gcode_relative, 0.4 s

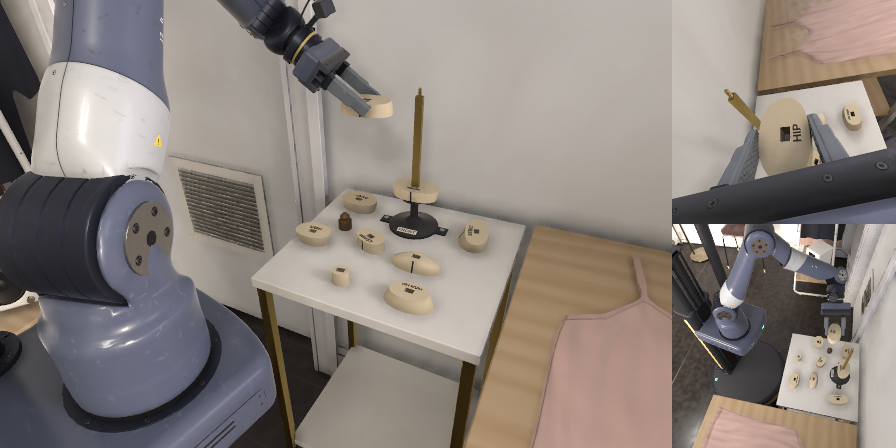R 547 60 274, 29 -73 -62, -93 -36 0, 54. Base. Camera -46 -388 507, 63 57 -54, 64 -76 -5

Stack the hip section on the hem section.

G91 G1 X69.1 Y-37.2 Z39.5 A0.2 B0.3 C-0.7 S49.5
